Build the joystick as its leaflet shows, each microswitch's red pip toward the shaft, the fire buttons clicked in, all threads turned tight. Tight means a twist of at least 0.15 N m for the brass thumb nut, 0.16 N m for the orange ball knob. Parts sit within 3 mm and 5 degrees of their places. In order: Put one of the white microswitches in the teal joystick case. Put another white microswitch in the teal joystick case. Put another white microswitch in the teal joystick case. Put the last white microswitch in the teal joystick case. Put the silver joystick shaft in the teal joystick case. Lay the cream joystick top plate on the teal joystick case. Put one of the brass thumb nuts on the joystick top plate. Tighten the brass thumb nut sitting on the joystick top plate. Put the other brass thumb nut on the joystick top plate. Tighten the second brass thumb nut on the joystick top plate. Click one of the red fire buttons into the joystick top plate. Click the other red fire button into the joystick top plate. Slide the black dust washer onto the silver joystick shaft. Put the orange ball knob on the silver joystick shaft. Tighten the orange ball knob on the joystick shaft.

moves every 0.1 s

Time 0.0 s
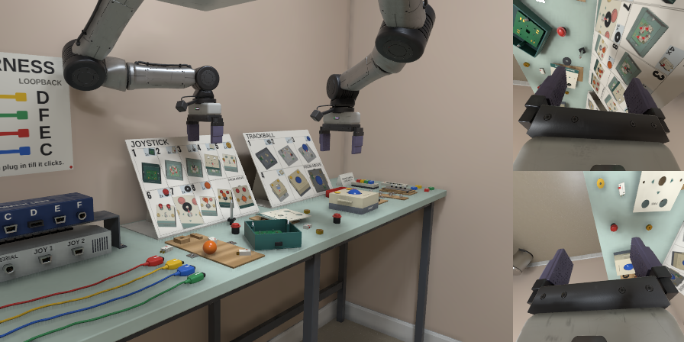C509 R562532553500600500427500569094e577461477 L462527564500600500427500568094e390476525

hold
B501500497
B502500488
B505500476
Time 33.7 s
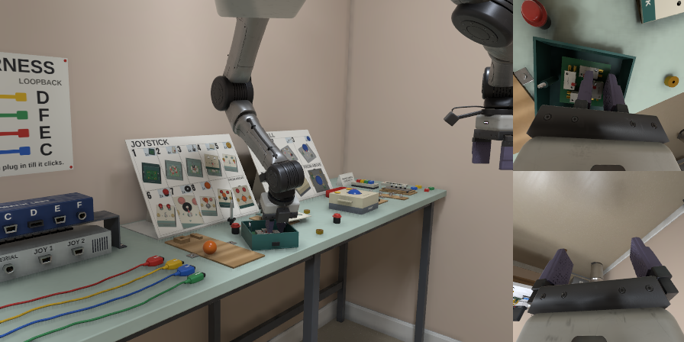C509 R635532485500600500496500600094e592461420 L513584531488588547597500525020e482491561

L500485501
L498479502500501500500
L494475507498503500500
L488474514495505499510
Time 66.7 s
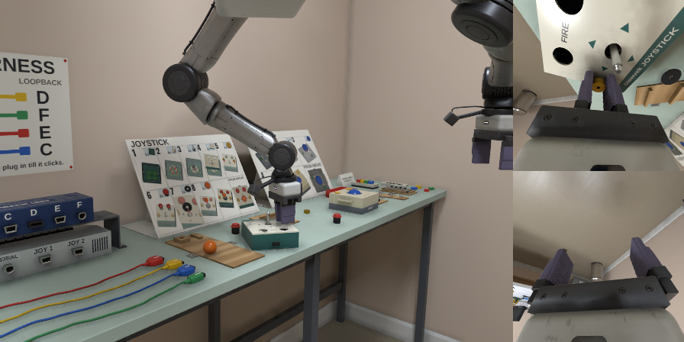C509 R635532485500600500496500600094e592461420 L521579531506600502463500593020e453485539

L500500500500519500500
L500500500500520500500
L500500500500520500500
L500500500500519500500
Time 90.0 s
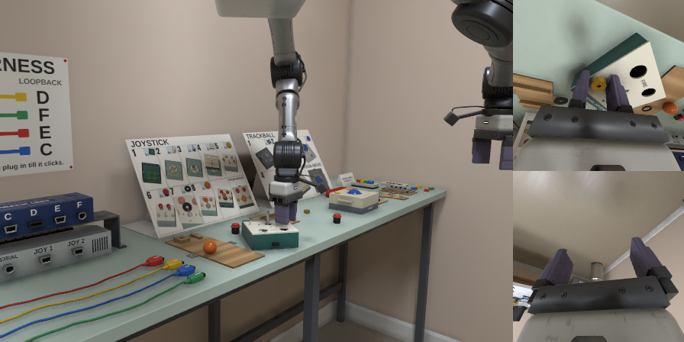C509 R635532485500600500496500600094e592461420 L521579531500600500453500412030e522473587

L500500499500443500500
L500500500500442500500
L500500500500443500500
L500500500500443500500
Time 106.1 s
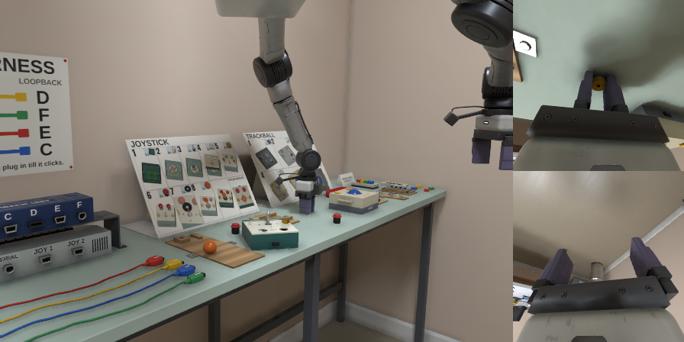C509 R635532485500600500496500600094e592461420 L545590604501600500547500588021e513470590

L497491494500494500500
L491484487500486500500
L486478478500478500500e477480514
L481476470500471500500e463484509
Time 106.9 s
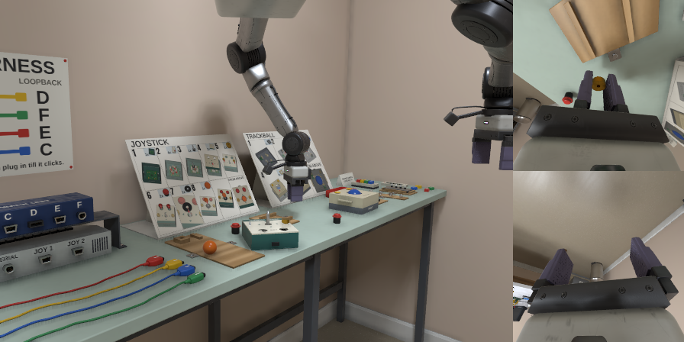C509 R635532485500600500496500600094e592461420 L531574581500600501469499595021e492459596

L471481453500452500500
L469483451500450500500
L469485450501449500500
L468486450501448500500
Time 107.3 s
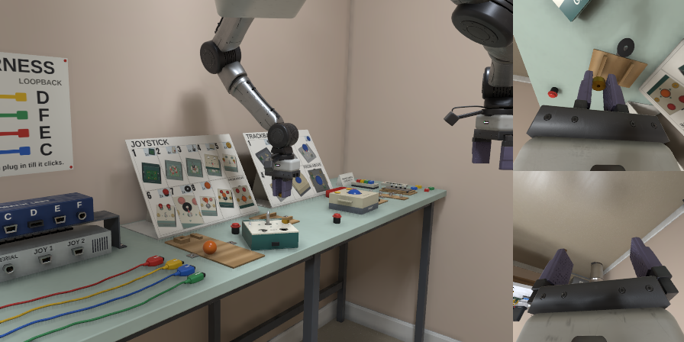C509 R635532485500600500496500600094e592461420 L519567561500600502415499552021e472461588

L468489450500449501500
L469492450500449501500
L469496450500449501500e446515425
L469501451501451501500e453511420
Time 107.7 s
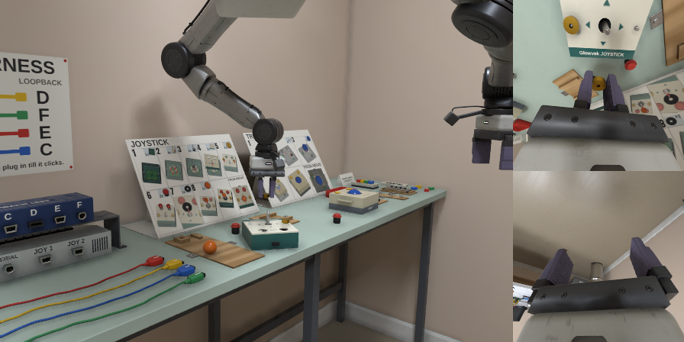C509 R635532484500600500496500600094e592461420 L506564540497600501402498482021e448467563

L472509457501456501500e465509422
L478515462500462500500
L485518474500474500500e488509441
L490518484500484500500
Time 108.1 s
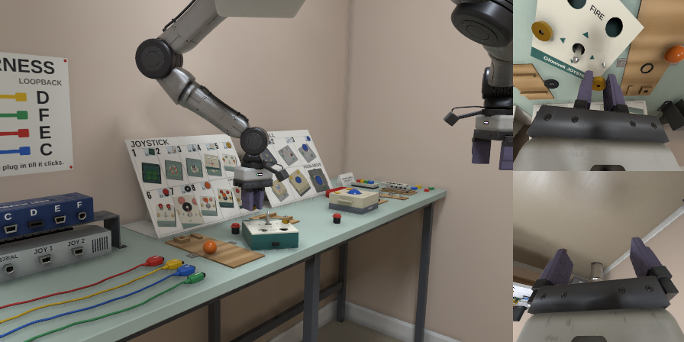C509 R635533484500600500496500600094e592461420 L497570527496600500421497439021e437471533

L495514493500492500500
L498509497
L500504499500499500500
hold
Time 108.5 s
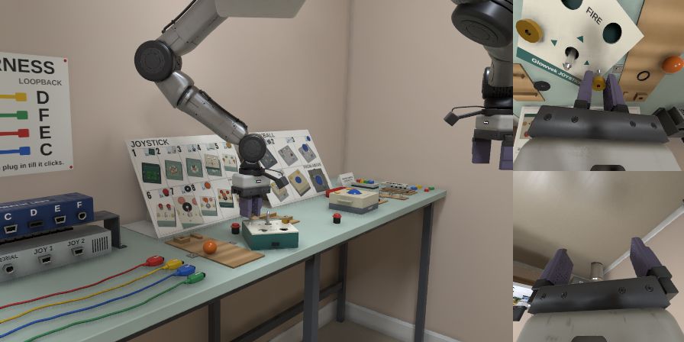C509 R635532485500600500496500600094e592461420 L497573525497600500424497435021e437473528

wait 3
L500500500
hold
hold
L500503500
L500506499500500498500
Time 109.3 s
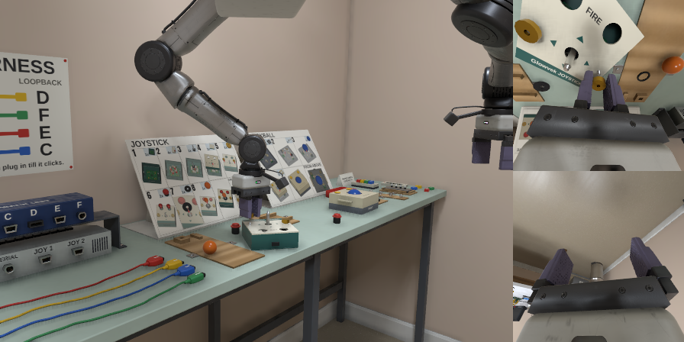C509 R635532485500600500496500600094e592461420 L497574525497600500424497435021e437473528

L501508499
L500509499500500498500
L500508500
L500506499
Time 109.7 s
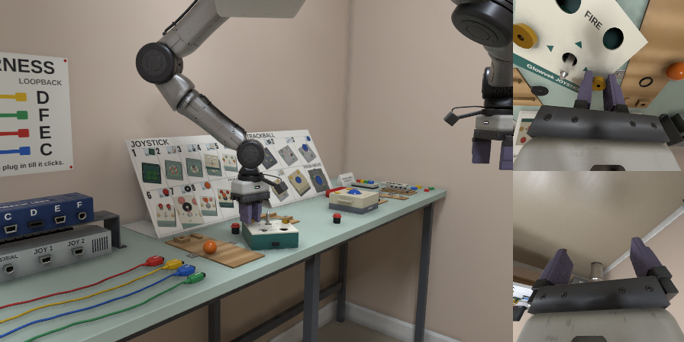C509 R635532485500600500496500600094e592461420 L497577525499600500424499435021e438474527

L500504500
L500503500
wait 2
L500503500500523500500e505500526
L500503500500546500500
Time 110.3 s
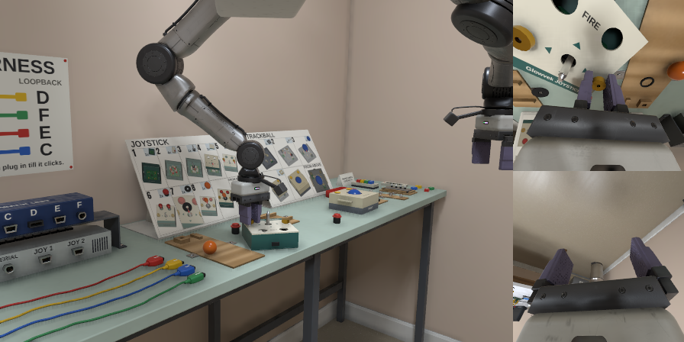C509 R635533485500600500496500600094e592461420 L497578525499600500418500443021e439474530

L500503500500558500500e518499561
L501503500500558500500
L501503500500559500500
L500503500500559500500e532501550
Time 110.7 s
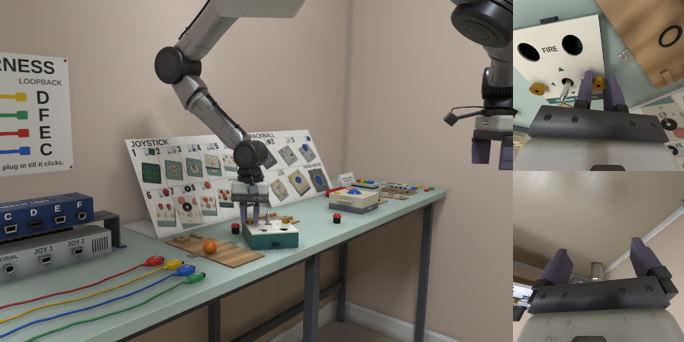C509 R635533485500600500496500600094e592461420 L497578525500600500402499522021e447473553

L500503500499559500500
L500503500499559500500
L500503500500559500500
L500503500500559500500
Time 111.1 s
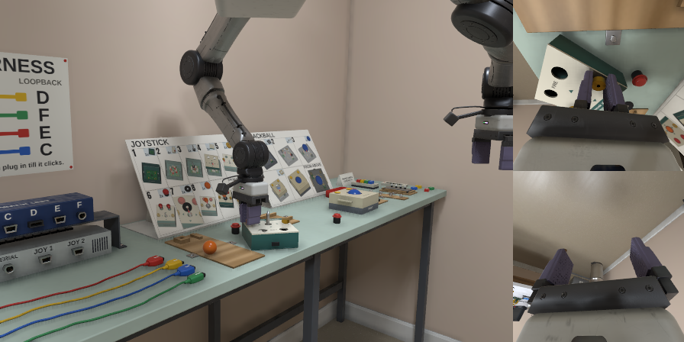C509 R635532485500600500496500600094e592461420 L497578525500600500451500587021e461474570

L500503500500559500500e538503525
L500503500500559500500
L500503500500559500500
L500503500500559500500
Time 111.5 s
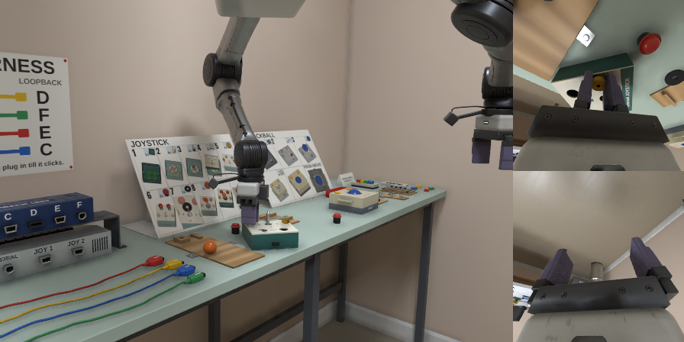C509 R635532485500600500496500600094e592461420 L497578525500600500531500595021e475474579

L500503500500559500500
L500503500500558500500
L500503500500558500500
L500503500500559500500e531504506
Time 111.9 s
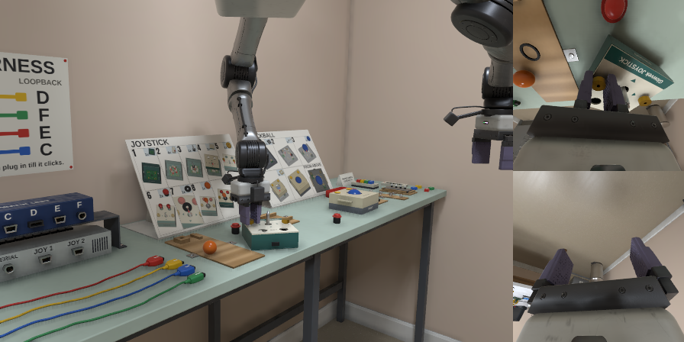C509 R635532485500600500496500600094e592461420 L497578525500600500591500542021e487475583

L500503500500559500500
L500503500500559500500
L500503500500559500500
L500503500500559500500
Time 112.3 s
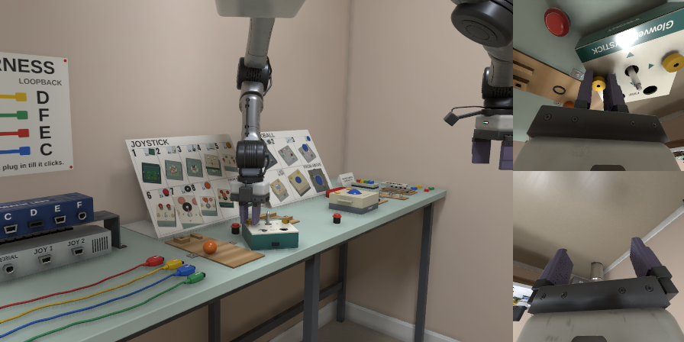C509 R635532485500600500496500600094e592461420 L497578525500600500592500460021e499476585

L500503500500559500500
L500503500500559500500e530505498
L500503500500558500500
L500503500500558500500
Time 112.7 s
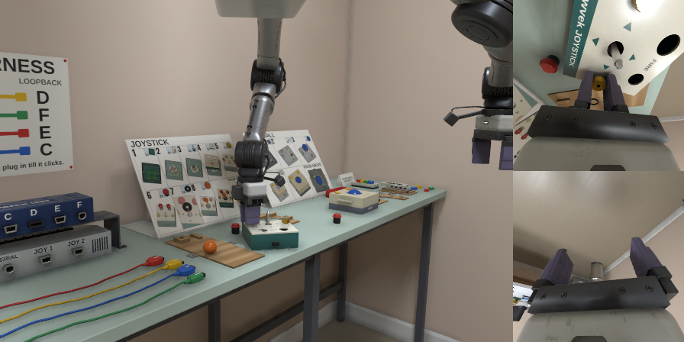C509 R635533485500600500496500600094e592461420 L497578525500600500532500405021e510477584

L500503500500559500500
L500503500500559500500
L500503500500559500500
L500503500500559500500e524504491
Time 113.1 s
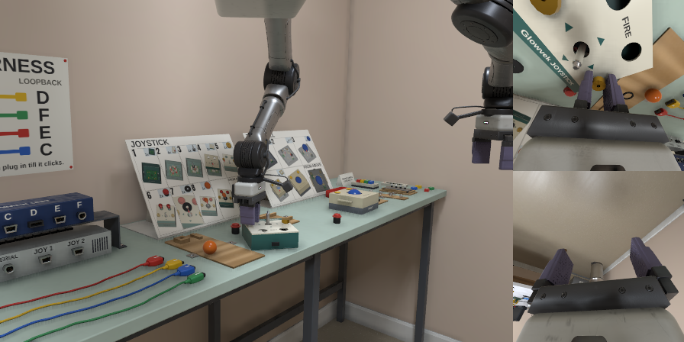C509 R635532485500600500496500600094e592461420 L497578525500600500452500412021e521479582

L500504500500559500500e514503494
L500504500500559500500e506502496
L500504500500559500500e513503493
L500504500500555500500e522504489
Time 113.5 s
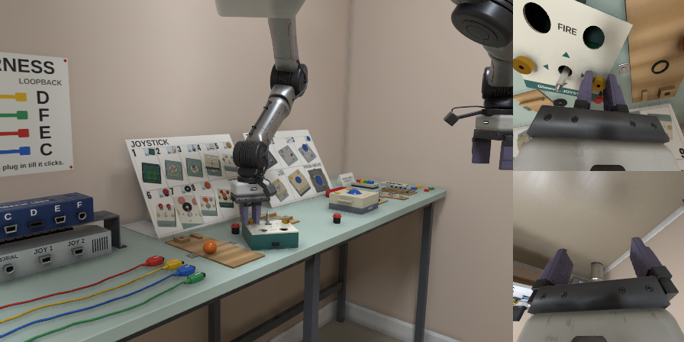C509 R635532485500600500496500600094e592461420 L497578525500600500403500477021e527479580

L500504500500535500500
L500503500500514500500
hold
hold
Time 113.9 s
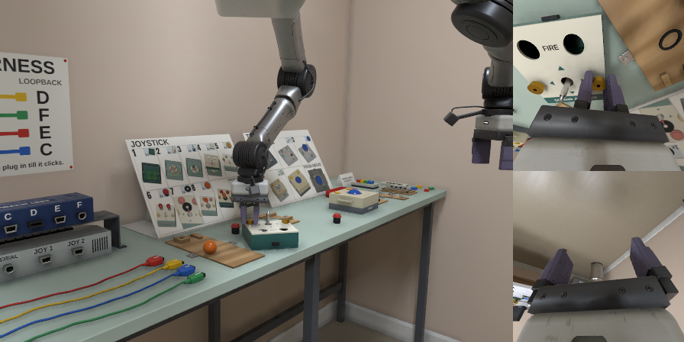C509 R635532485500600500496500600094e592461420 L497578525500600500400500508021e531480578

L500500500
hold
hold
hold
L500500500500500500510
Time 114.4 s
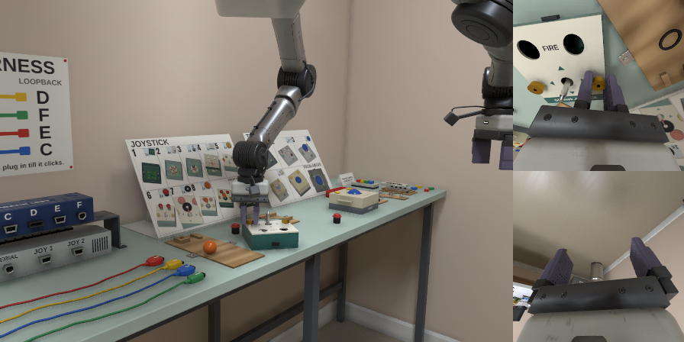C509 R635532485500600500496500600094e592461420 L497578525500600500400500508021e531480578

hold
hold
hold
hold
hold
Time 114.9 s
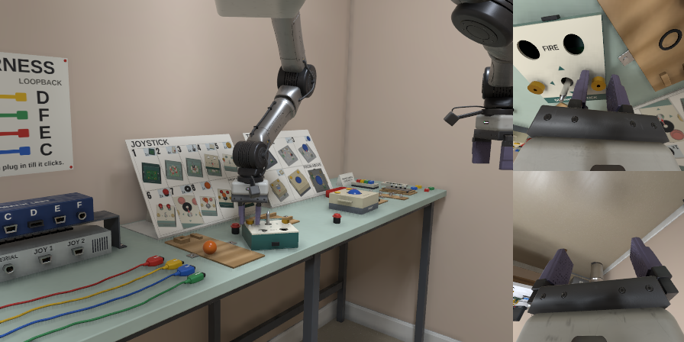C509 R635532485500600500496500600094e592461420 L497578525500600500400500508031e531480578

L500502500500478500500
L500503500500455500500
L498503501500443501500
L500501500500442500500
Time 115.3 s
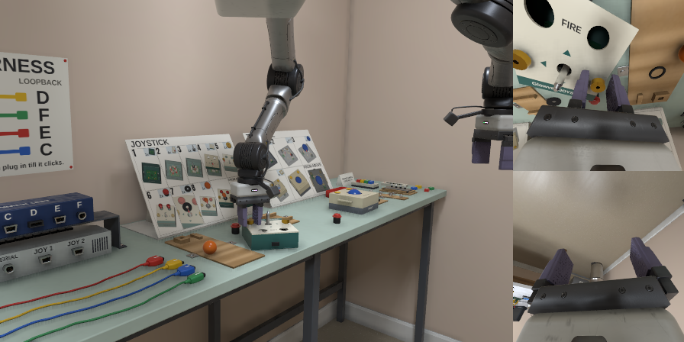C509 R635532485500600500496500600094e592461420 L497579525499600500414499448031e523479581

L501500500500442500500
L500500500500443500500
L500500500500443500500
L500500500501443500500
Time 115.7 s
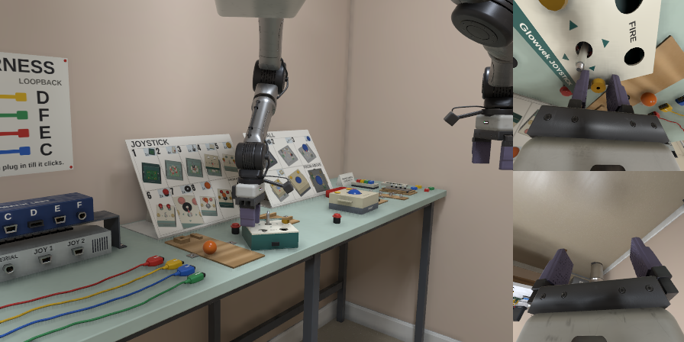C509 R635532485500600500496500600094e592461420 L497579525499600500480500402031e510478584

L500500500500442500500
L500500500500442500500
L500500501500443500500
L500500500501443500500
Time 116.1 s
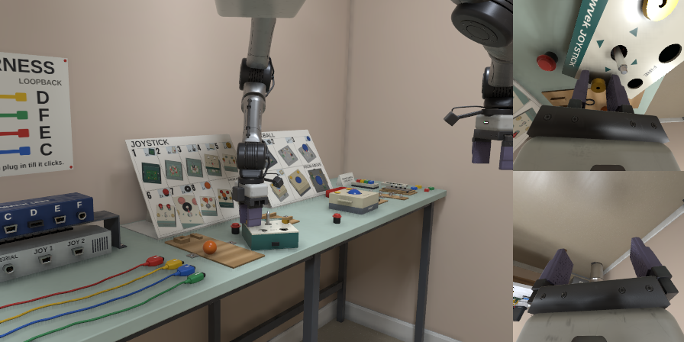C509 R635532485500600500496500600094e592461420 L497579525499600499559500419031e499477584

L500500500501443500500
L500500499500443499500
L500500500500443499500
L499500500500443500500e476498494
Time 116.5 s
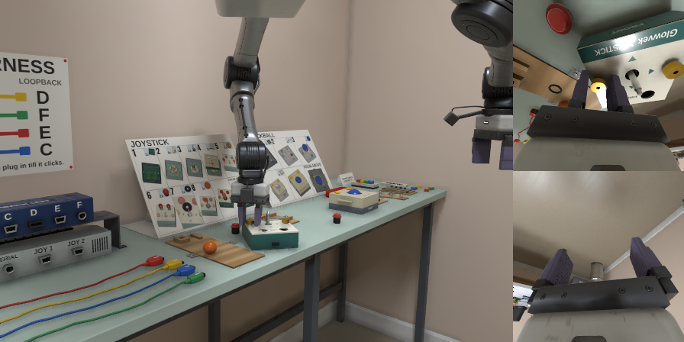C509 R635532485500600500496500600094e592461420 L497579525500600500599500488031e488476583

L500500500500443500500
L500500499500442500500
L499500500500442500500
L500500499500443500500
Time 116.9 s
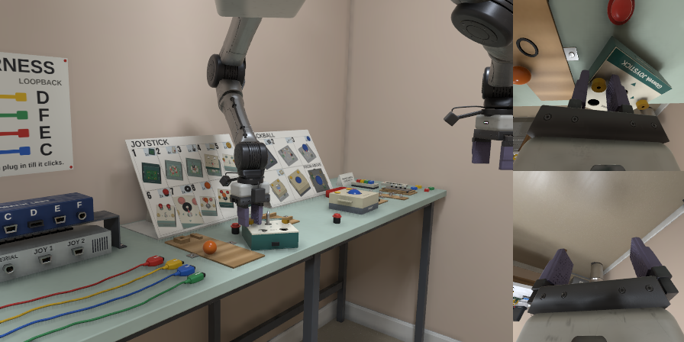C509 R635532485500600500496500600094e592461420 L497579525500600500576500565031e477475579

L501500500501443500500
L500500500500443500500
L499500500500443500500
L500500500500443500500
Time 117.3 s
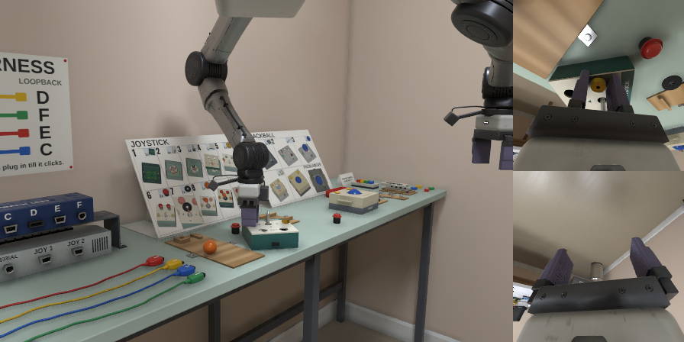C509 R635532485500600500496500600094e592461420 L497579525500600500504500600031e463474570

L500500499501443500500e467500467
L500500500501443500500
L500500500500443500500
L500500500500443500500
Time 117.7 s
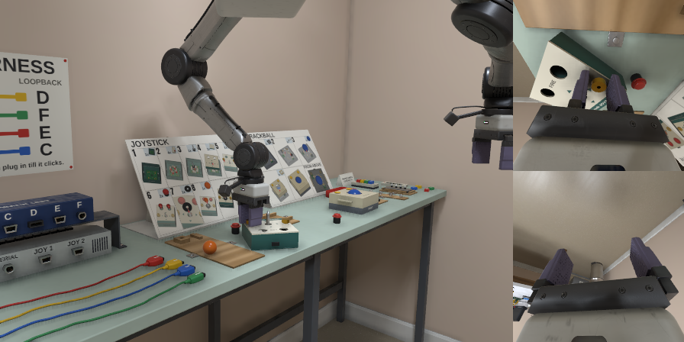C509 R635532485500600500496500600094e592461420 L497579525499600499429500570031e449474555

L500501500501443500500e475501448
L500501500501443500500
L500500500501443500500
L500500499500443500482e489503439
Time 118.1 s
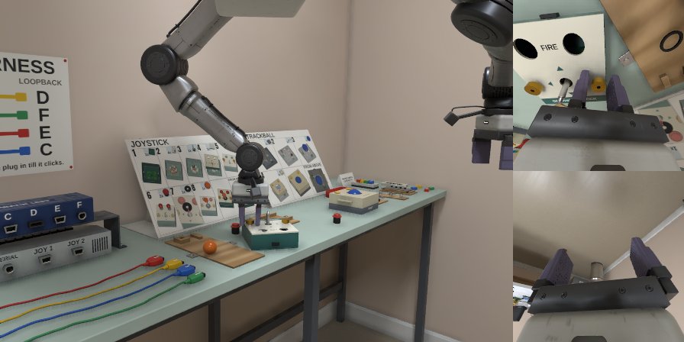C509 R635532485500600500496500600094e592461420 L497579525499600500400499495031e440475533

L501500499500443499500
L501500500501447500500
L500500499501465500500e503503461
L501500499501485500500
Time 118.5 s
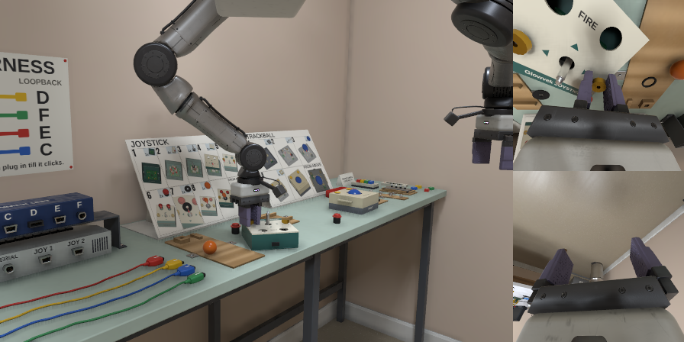C509 R635532484500600500496500600094e592461420 L496579525500600500422500437021e440476510

hold
L501500500500503500500
L501500500500523500500
L501500500500544500500
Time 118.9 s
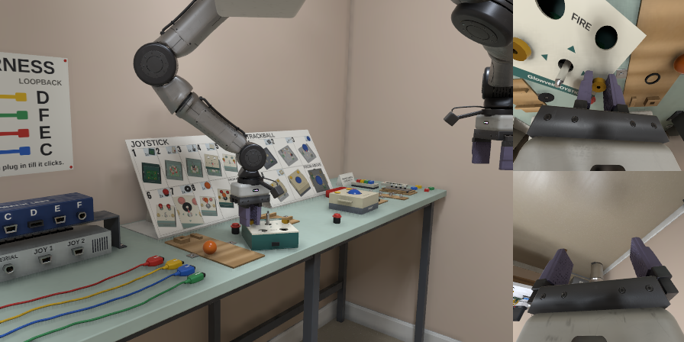C509 R635532485500600500496500600094e592461420 L496579525499600500411500454021e439476513

L501500500500556500500e500496563
L501500500499559500500
L501500500499559500500
L501500499499558500500
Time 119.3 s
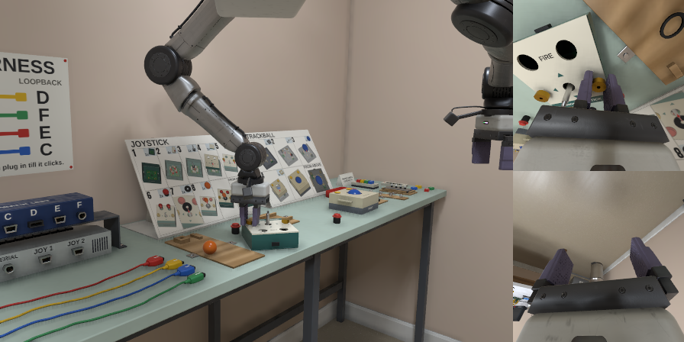C509 R635532485500600500496500600094e592461420 L497579525499600500406499534021e441474538

L501500499500558500500e524498556
L500500499500558500500
L500500500499558500500
L500500500499558500500
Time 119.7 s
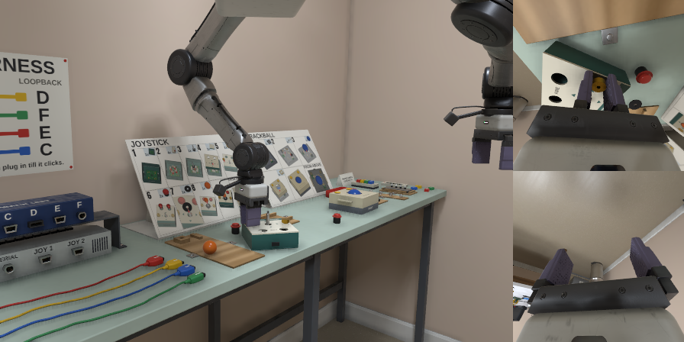C509 R635532485500600500496500600094e592461420 L497579525500600500463500593021e452474560

L500500500500558500500
L500500500500558500500
L499500500500558500500
L499500501500558500500
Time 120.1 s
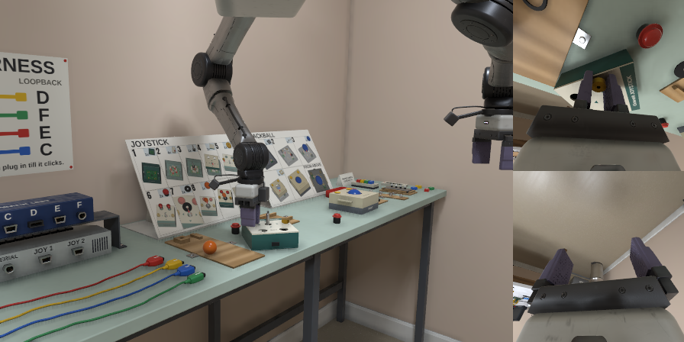C509 R635532485500600500496500600094e592461420 L497579525500600500544500590021e466474573

L499500501500557500500
L500500501500557500500
L500500501500558500500
L500500501500558500500
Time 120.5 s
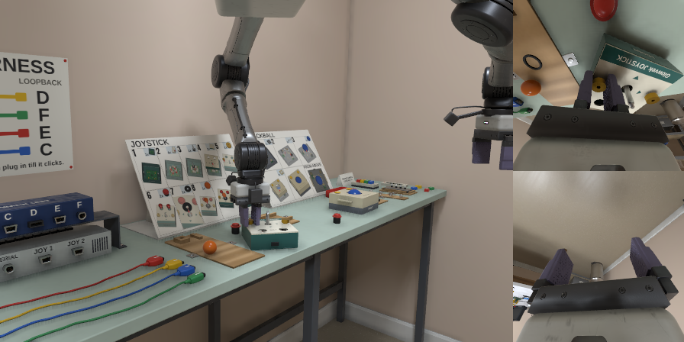C509 R635532484500600500496500600094e592461420 L497579525500600500596500528021e480475580

L500500501500558500500e533503510
L501501500500558500500
L501501500500558500500
L501501500500558500500
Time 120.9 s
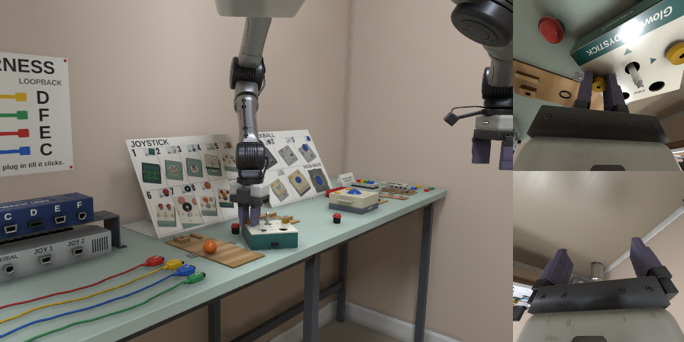C509 R635532485500600500496500600094e592461420 L496579525500600500585500447021e492476583

L502501500500558500500
L502501500500558500500
L502501500500558500500
L502501500500558500500
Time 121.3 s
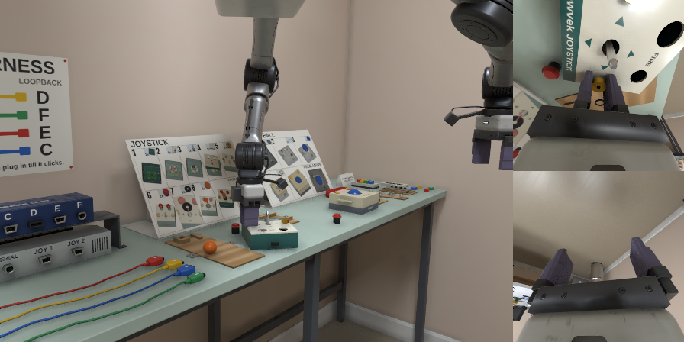C509 R635533484500600500496500600094e592461420 L496579525499600500518500402021e503477584

L502501500500558500500
L502501499500558500500
L502501499500558500500
L502501499499558500500
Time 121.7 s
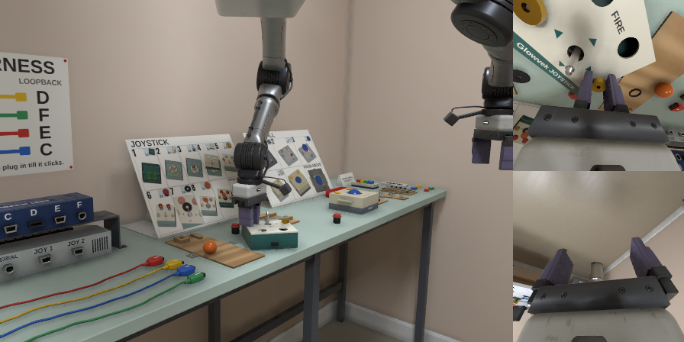C509 R635532485500600500496500600094e592461420 L496579525499600500439500421021e514478583

L502501499499558500500
L502501498499558500510e534505489
L502501498499558500509
L502501498499554500500
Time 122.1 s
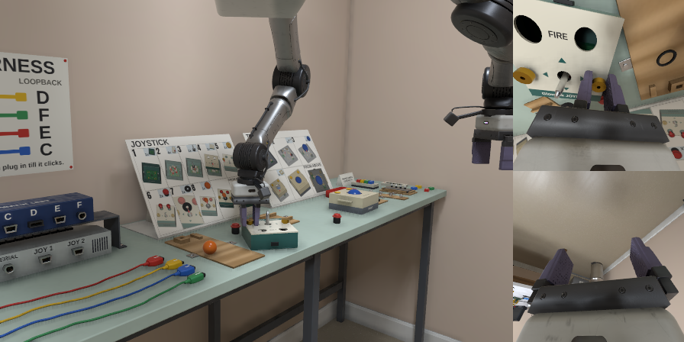C509 R635533485500600500496500600094e592461420 L496579525499600500400499492026e527480579

L501501498499535500500
L501500498500514500500
hold
L500500499
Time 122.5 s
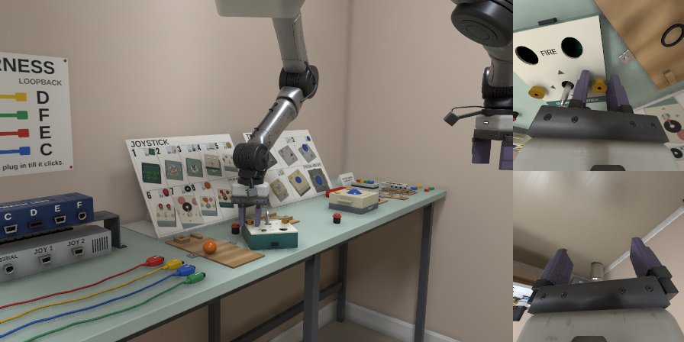C509 R635532485500600500496500600094e592461420 L497579525500600500401500513030e533481577

hold
hold
L500500500500477500500
L500500500500454500500
L499500501500443500500
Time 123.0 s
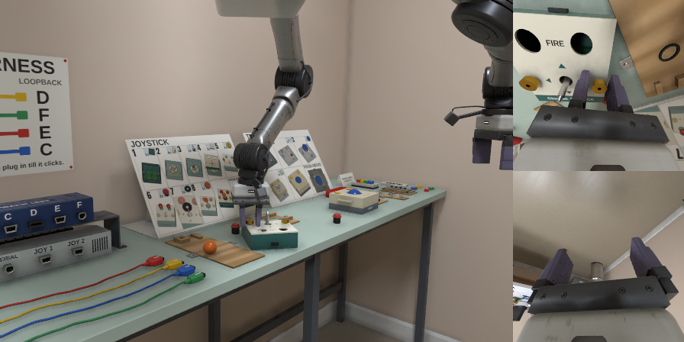C509 R635532485500600500496500600094e592461420 L497579525499600500402499482030e527480579

L500500500500442499500
L501500500500442500500
L500499500500442500500
L500499500500443500500
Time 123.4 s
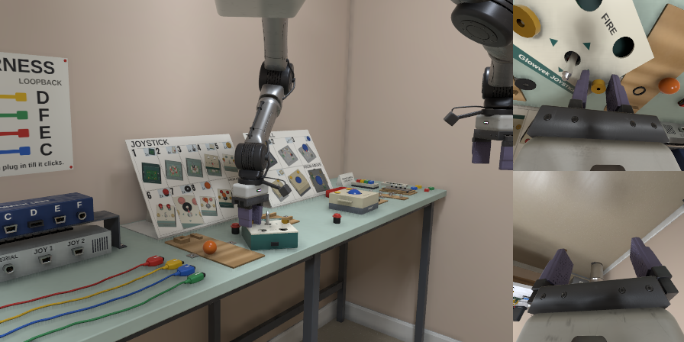C509 R635532485500600500496500600094e592461420 L497579525499600500447500415030e514478583

L499500500500443500500
L500500500500443500500
L500500500501443500500
L500500500501442500500
